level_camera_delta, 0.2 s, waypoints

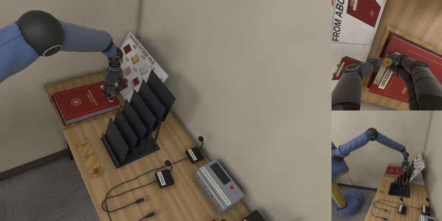R -125 961 955, -1 100 -1, -62 -1 -79, 17, tips 0 -22 176, 15 19 178, -15 16 178. Base. Camera 1014, 13 73 67, 98 -18 0

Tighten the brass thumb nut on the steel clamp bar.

R499499500500526500499t500501499i500500501m500501500 B500500500
